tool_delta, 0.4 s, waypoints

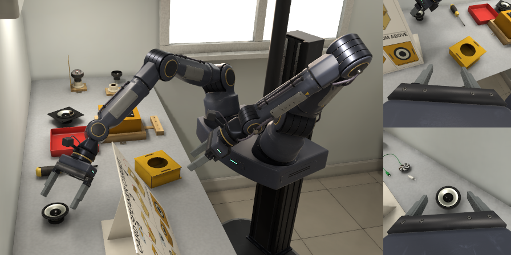R -342 787 1019, -38 61 -69, -88 0 48, 99. L 40 718 1146, -71 70 9, 12 0 99, 70. Base. Camera 854, 2 47 88, 100 -5 0

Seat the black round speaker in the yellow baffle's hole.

R497500525500500500500 L500500500 B500500500
